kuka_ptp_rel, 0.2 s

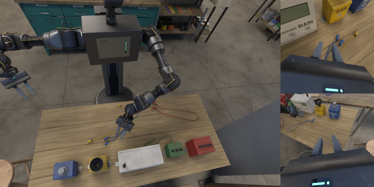R joints 125 111 -90 128 -73 19 -92, 368 -500 308, 66 38 -64, 50 -87 -1, 30. L joints 76 13 -93 86 -40 -29 -78, 627 -55 85, 48 -48 -73, -71 -71 0, 31. Torso joints 733. Camera 872 -89 1020, -48 23 -85, 25 96 12

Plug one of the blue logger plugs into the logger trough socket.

R: PTP_REL {A1 0.01, A2 0.00, A3 0.05, A4 0.07, A5 -0.03, A6 0.00, A7 0.07}
L: PTP_REL {A1 -0.58, A2 -3.41, A3 -1.14, A4 -4.72, A5 2.11, A6 4.83, A7 -5.76}
